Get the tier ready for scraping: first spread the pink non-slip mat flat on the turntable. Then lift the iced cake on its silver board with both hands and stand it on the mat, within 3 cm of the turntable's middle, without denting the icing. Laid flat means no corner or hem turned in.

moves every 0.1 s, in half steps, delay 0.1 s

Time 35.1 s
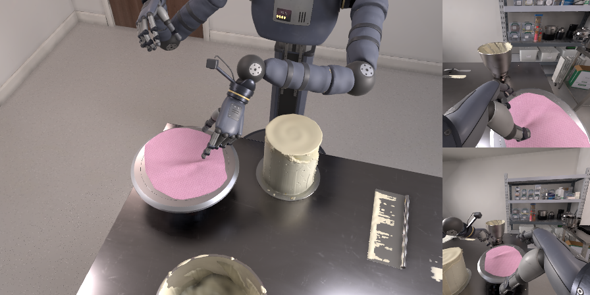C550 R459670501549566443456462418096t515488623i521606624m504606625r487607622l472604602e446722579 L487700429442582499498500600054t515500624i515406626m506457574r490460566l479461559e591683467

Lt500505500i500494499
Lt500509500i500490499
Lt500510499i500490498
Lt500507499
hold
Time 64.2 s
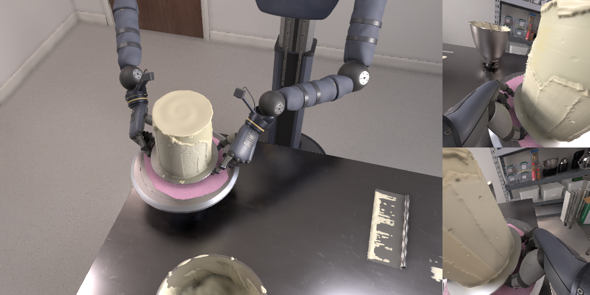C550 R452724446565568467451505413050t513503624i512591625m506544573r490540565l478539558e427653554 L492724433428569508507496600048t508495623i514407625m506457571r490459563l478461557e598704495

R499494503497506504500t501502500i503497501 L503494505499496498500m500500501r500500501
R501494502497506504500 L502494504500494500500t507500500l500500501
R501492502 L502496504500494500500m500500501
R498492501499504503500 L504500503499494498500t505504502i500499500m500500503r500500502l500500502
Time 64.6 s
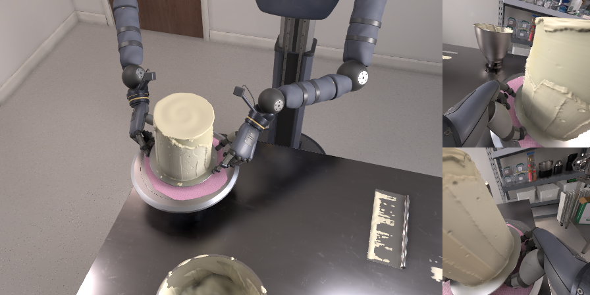C550 R452725446563569464447504415050t510503624i514592625m506544573r490540565l478539558e427651553 L493723433427568504503497600046t512494623i515410626m506457572r490459564l478460558e597705497

R496492497499506503500 L506502499501494497500t502504502
R497492499499508503500 L508502498501494497500
L509502500499494498500
R496494500499506503500 L505502502500494500500
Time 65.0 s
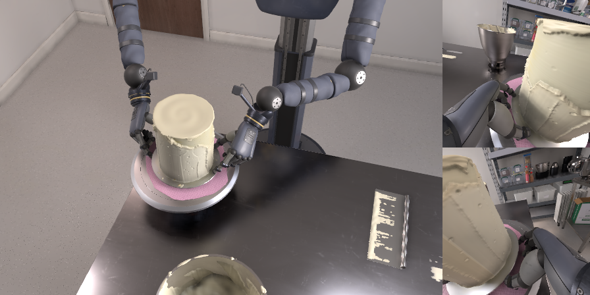C550 R451725446561569462444503417050t510502624i514591625m506544573r490540565l478539558e427647551 L493724433428570501499497600050t516498625i515409626m506457575r490459566l478460559e597705498

R497494499499506503500 L504500503500494500500
R497502504501506502500t501498500i500502500m500500501r500500501l500500501 L504502500499494498500
R495504503501506502500i500502500 L504502498499494498500
R495504503501506502500 L502502499501496497500t500499499
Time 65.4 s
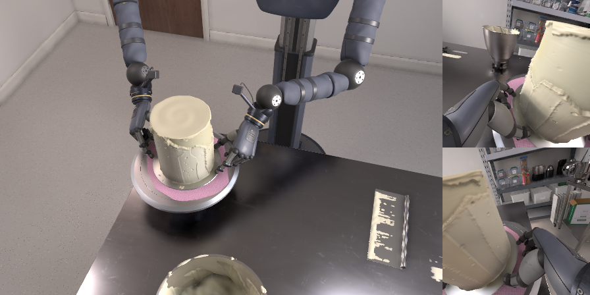C550 R451724446558570459441502420048t515504624i515591626m506544574r490540566l478539559e428643549 L494724433429570498495498600050t515498625i516409626m506457575r490459566l478460559e596706500

L503500501501496497500
R498502501501504502500 L503500501499496498500
R496500502501506502500 L503500501499494498500t499500500
R498500501501506502500 L504502500
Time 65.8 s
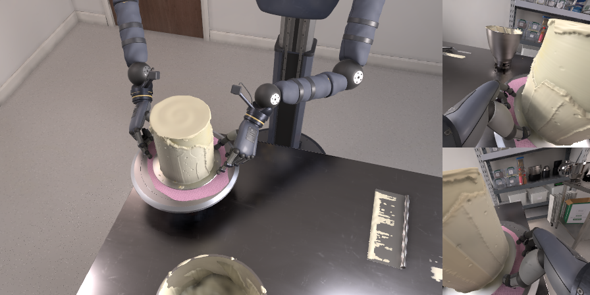C550 R450724447556571457438502422050t515502624i515591626m506544574r490540566l478539559e428640547 L495724433430571495491498600050t516498624i515409626m506457575r490459566l478460559e595707500

R498500501 L504502500499496498500
Lt498500500
hold
L500500500t497500500
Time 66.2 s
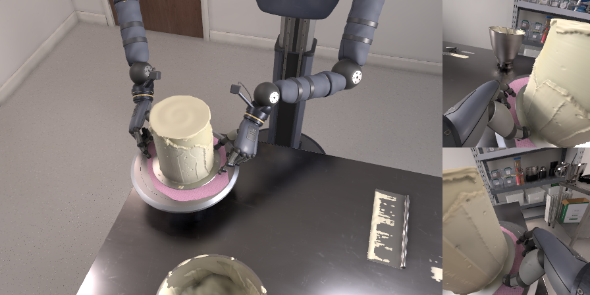C550 R450724447555571456436502423050t515502624i515591626m506544574r490540566l478539559e429639546 L495724433431572493489498599050t517498624i515409626m506457575r490459566l478460559e595707501

Lt496500500
hold
R498500501 L503500501t496500500
R497500504499502503500 L505502502499500498500t496500500
R494500505 L507502501498498496500t496500500
R496500505500502504500 L509502500t498500500
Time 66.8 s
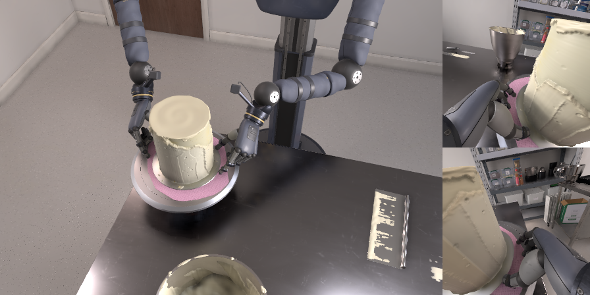C550 R449724447553572455435501424050t515502624i515591626m506544574r490540566l478539559e429638546 L496725433432573493488499599050t514498624i515409626m506457575r490459566l478460559e595707501

R494502505 L507500501497498499500
R496500505502502504500 L507500501496498497500t501500500
R494500505 L507500501t501500500
R494498505499502503500 L509500500499498498500
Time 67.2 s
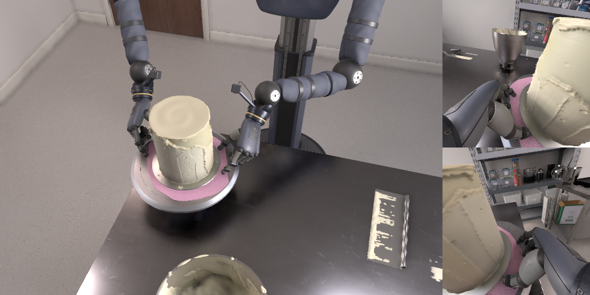C550 R447725448551573455434500425050t515502624i515591626m506544574r490540566l478539559e429636546 L498725433433573491487501599050t515498625i515409626m506457575r490459566l478460559e596708502

R494500505499502503500 L509500500499498498500
R496500505499502503500
L503500501499500498500
hold
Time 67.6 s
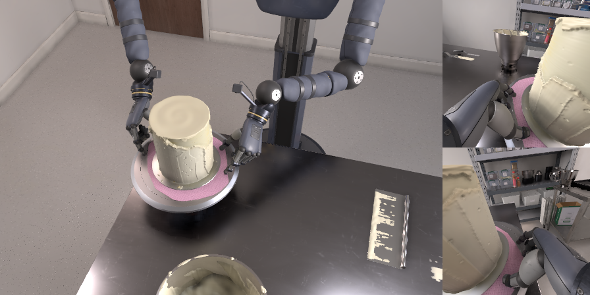C550 R446725449549574454433498426050t516502624i515591626m506544574r490540566l478539559e429636546 L499725433434574490486501599050t515498625i515409626m506457575r490459566l478460559e597708502

hold
Lt500501500i500498500
R492496506t499491500i500508500 L510496502498500501500t499509500i499492500
R485490514499500503500t499489500 L521490505496500500500t499510500i500492500
R481482525496502502500t500492500 L531482511496500500500t500506499
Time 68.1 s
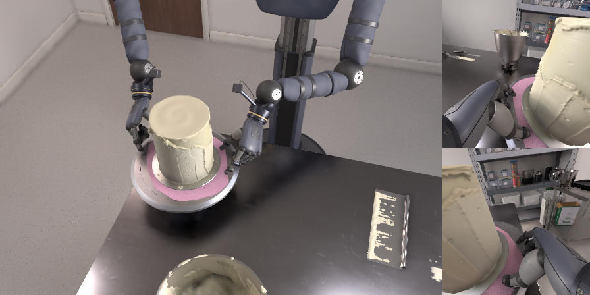C550 R445724450549574454433498426058t515497624i515596626m506544574r490540566l478539559e428635548 L501724433434574489486502599058t515503625i515403626m506457575r490459566l478460559e599709503

R478474536495502503500t500499500 L540472516494498501500e546504494
R473458552490502503500 L552458527491496505500t500499500e565502491
R470446565487504502500 L563448535489496505500e574502496
R469442570487504502500 L566444540489496505500e568504506
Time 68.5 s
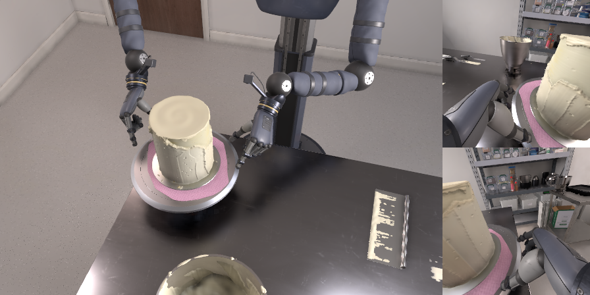C550 R439717459546573449432493427063t515494624i515599626m506544574r490540566l478539559e424633564 L510717438433572483484508598063t515506624i515401626m506457575r490459566l478460559e611710502

R472446564489504501500 L559446537491496505500e556506512
R478462545491502500500 L543462527493498504500
R486478525 L527478513496498502500
R494490510498500501500 L513490503
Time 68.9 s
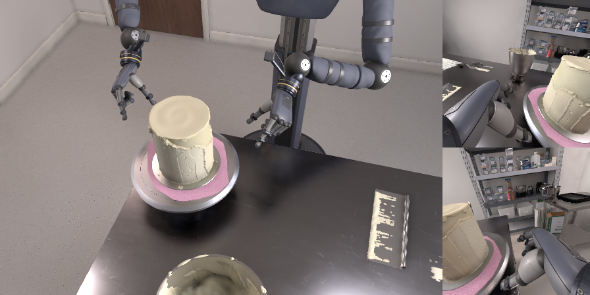C550 R434707471544569443430486430063t515494624i515599626m506544574r490540566l478539559e423636583 L522707445431569477481514597062t515506624i515401626m506457575r490459566l478460559e620711505

R498498501 L504498498500500500500
hold
L500500500
hold
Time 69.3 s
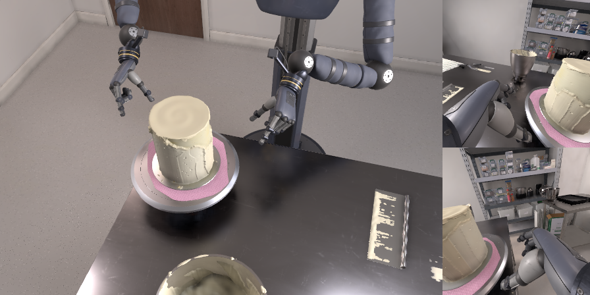C550 R433707471544569443430486430063t515494624i515599626m506544574r490540566l478539559e423636584 L523707444431569477481514597062t515506624i515401626m506457575r490459566l478460559e621711505

hold
hold
hold
hold
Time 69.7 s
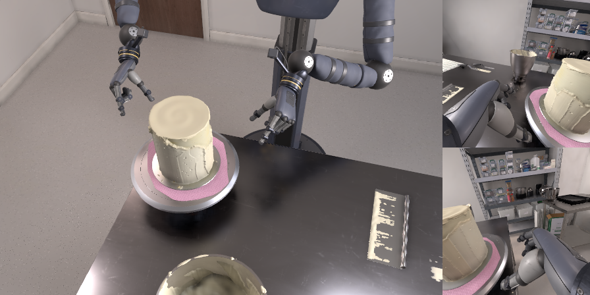C550 R433706472544569442430486430063t515494624i515599626m506544574r490540566l478539559e423636584 L523706445431569477481514597062t515506624i515401626m506457575r490459566l478460559e621711505

hold
hold
hold
hold
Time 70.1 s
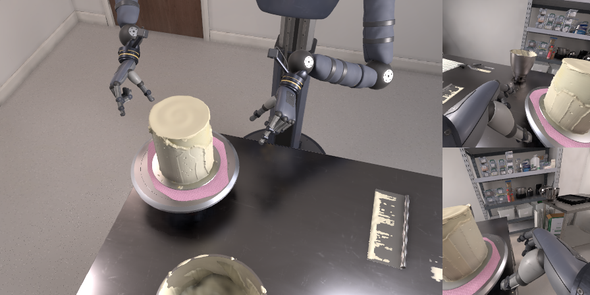C550 R433706472544569442430486430063t515494624i515599626m506544574r490540566l478539559e423636584 L523706445431569477481514597062t515506624i515401626m506457575r490459566l478460559e621711505

hold
hold
hold
hold
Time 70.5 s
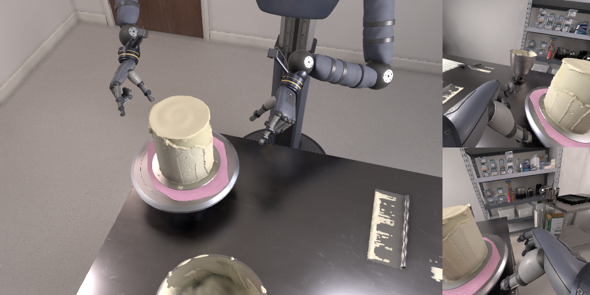C550 R433706472544569442430486430063t515494624i515599626m506544574r490540566l478539559e423636584 L523706444431569477481514597062t515506624i515401626m506457575r490459566l478460559e621711505

done
